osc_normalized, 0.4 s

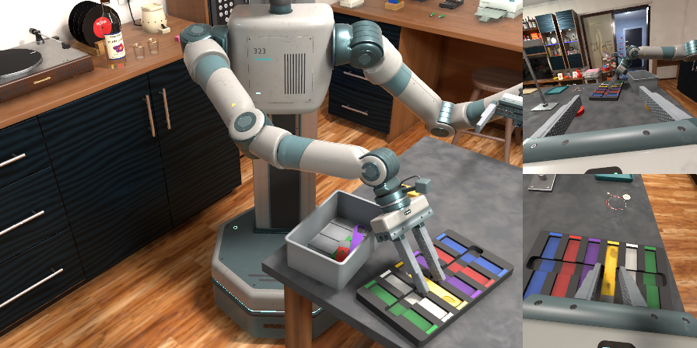R 768 335 28, 48 42 -77, 66 -75 0, 40. L 383 577 156, 83 -55 -7, -55 -83 3, 128. Camera 1592 73 837, -83 -8 -55, -7 100 -4

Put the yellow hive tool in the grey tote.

[0.001, 0.003, -0.003, 0.000, 0.000, 0.000, 1.00, 0.000, 0.000, 0.000, 0.000, 0.000, 0.000, -1.00]
